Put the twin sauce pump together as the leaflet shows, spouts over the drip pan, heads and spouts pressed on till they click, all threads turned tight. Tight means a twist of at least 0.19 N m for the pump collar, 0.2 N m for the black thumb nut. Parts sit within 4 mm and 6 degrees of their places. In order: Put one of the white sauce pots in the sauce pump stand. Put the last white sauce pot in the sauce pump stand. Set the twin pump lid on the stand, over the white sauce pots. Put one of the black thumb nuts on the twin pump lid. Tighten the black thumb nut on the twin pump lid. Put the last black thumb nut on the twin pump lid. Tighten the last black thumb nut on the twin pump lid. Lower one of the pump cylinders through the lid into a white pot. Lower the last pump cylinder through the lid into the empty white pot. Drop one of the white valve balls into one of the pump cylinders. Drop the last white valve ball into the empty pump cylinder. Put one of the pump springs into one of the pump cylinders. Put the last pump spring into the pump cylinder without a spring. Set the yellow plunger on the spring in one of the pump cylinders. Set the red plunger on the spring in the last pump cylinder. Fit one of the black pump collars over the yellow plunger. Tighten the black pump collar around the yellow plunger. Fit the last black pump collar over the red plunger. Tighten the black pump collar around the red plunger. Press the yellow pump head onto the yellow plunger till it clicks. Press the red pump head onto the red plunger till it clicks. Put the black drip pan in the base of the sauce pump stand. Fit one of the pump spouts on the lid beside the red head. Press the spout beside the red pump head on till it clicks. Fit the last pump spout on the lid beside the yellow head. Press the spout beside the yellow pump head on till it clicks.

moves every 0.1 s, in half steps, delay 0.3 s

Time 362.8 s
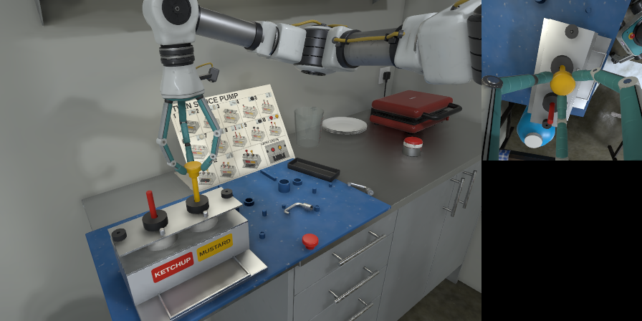C526 R470571392500600500530500405031t500479699i520512699m481512699e543523436

Ri482490494m518492494
hold
R502498499
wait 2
R503498496
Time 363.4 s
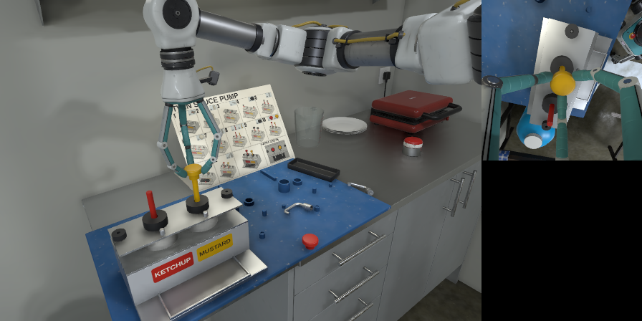C526 R470572392500600500530500405031t500479699i520512699m481512699e543523436

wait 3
Rt500519494i472484488m527485489
R502504499t500526491i463479483m536480483
R502510499t500527490i463478481m537480482
R504514498i462478482
R504518498m536480483
